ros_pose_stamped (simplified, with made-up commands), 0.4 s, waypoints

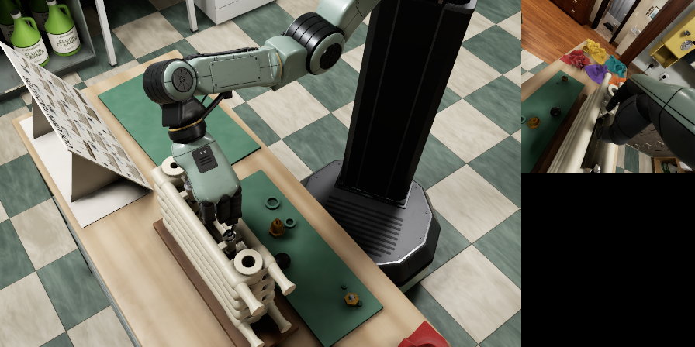R 717 -210 264, 1 0 -100, 61 79 0, 25, tips 20 23 149, 20 83 149, 8 52 89, -14 48 79. Base. Camera 1227 78 1126, -56 -23 -79, -38 93 0
pose: {position: {x: 0.7167, y: -0.2099, z: 0.2636}, orientation: {x: 0.323, y: 0.946, z: 0.000, w: 0.003}}
gripper: {position: 0.0252}
thumb: {thumb_x: 0.0196, thumb_y: 0.0233, thumb_z: 0.1488}
index: {index_x: 0.0199, index_y: 0.0832, index_z: 0.1491}
middle: {middle_x: 0.0078, middle_y: 0.0520, middle_z: 0.0894}
ring: {ring_x: -0.0135, ring_y: 0.0484, ring_z: 0.0794}
base: {forward: 0.0000, left: 0.0000, turn_left: 0.000}

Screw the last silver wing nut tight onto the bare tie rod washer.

pose: {position: {x: 0.7355, y: -0.1871, z: 0.2616}, orientation: {x: 0.330, y: 0.944, z: 0.001, w: 0.001}}
gripper: {position: 0.0269}
thumb: {thumb_x: 0.0197, thumb_y: 0.0234, thumb_z: 0.1488}
index: {index_x: 0.0193, index_y: 0.0878, index_z: 0.1499}
middle: {middle_x: 0.0075, middle_y: 0.0521, middle_z: 0.0888}
ring: {ring_x: -0.0136, ring_y: 0.0482, ring_z: 0.0794}
